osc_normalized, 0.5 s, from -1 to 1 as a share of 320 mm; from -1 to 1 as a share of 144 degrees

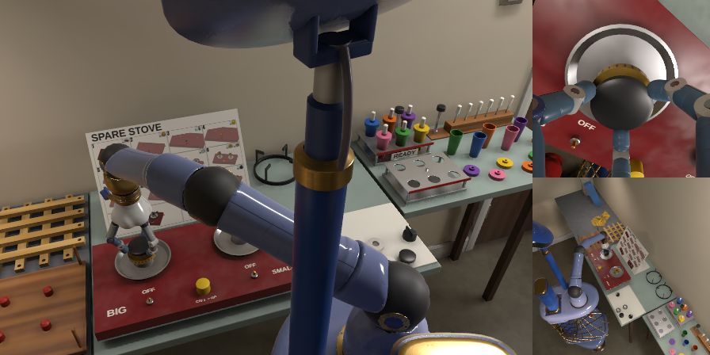R 354 526 118, 0 0 -100, 41 -91 0, 54, tips 0 -35 146, 31 18 146, -30 17 146. Base. Camera -416 198 948, 78 2 -63, 2 -100 -1

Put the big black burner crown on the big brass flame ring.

[-0.003, 0.002, -0.028, 0.000, 0.000, 0.000, 0.44, 0.000, 0.000, 0.000, 0.006, 0.002, 0.002, -0.002, 0.003, 0.003, 0.000, 0.000, 0.000]
